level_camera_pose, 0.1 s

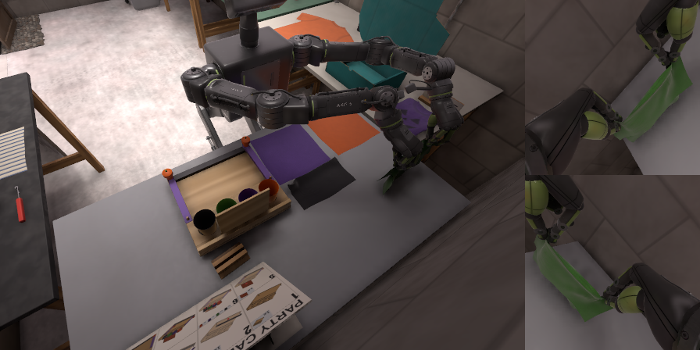R 435 584 439, 10 98 -18, 73 -20 -65, 0, tips 14 41 125, 24 49 125, 6 52 126, -10 43 56, -22 41 51. L 578 587 535, 10 98 -16, -26 18 95, 0, tips 15 -38 126, 25 -49 125, 6 -51 126, -10 -43 56, -22 -42 51. Base. Camera 725, 1 83 56, 100 -1 0
R609646360510598482573480435000t500500500i500500500m500500500r500500500l500500500 L644647384510598484474518595000t500500500i500500500m500500500r500500500l500500500 B500500500

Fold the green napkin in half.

R609646360511598482573480435000t502518493i497493497m499491495 L645647384510598483474519595000t502480493i496508497m500507496l501501501
